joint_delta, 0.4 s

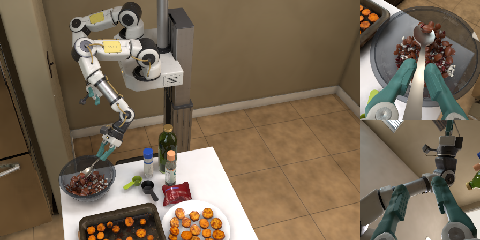R joints 23 103 55 113 84 41 98, 310 211 217, 8 97 23, -45 24 -86, 30. L joints -1 72 -56 131 -23 -71 -136, 327 513 158, 66 47 -59, 45 -87 -19, 10. Torso joints 864. Camera 370 1631 1346, -23 -70 -67, -96 28 3

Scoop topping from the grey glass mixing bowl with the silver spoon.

R500500500500500500499500 L448485409486295614553490
